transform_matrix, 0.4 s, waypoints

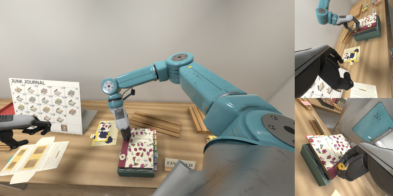R 401 -169 118, 0 0 -100, -91 42 0, 18, tips 13 31 124, 23 64 125, 6 62 124. L 549 102 202, 0 0 -100, -1 100 0, 20, tips 17 -22 106, 17 -71 108, 6 -43 74. Base. Head -43 40. Camera 137 -58 556, 56 -52 -64, -68 -73 0
right matrix: -0.415 -0.910 0.001 0.401 -0.910 0.415 -0.001 -0.169 0.001 -0.001 -1.000 0.118; gripper: 0.018; thumb: 0.013 0.031 0.124; index: 0.023 0.064 0.125; middle: 0.006 0.062 0.124
left matrix: -1.000 -0.008 -0.001 0.549 -0.008 1.000 0.000 0.102 0.001 0.000 -1.000 0.202; gripper: 0.020; thumb: 0.017 -0.022 0.106; index: 0.017 -0.071 0.108; middle: 0.006 -0.043 0.074
base: 0.000 0.000 0.000
head: -0.750 0.700

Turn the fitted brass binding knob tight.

right matrix: -0.968 -0.253 0.005 0.398 -0.253 0.968 -0.003 -0.169 -0.004 -0.004 -1.000 0.119; gripper: 0.003; thumb: 0.017 0.041 0.121; index: 0.023 0.060 0.124; middle: 0.006 0.060 0.123
left matrix: -1.000 -0.001 -0.004 0.548 -0.001 1.000 -0.001 0.101 0.004 -0.001 -1.000 0.203; gripper: 0.021; thumb: 0.017 -0.022 0.107; middle: 0.006 -0.044 0.074
head: -0.749 0.701
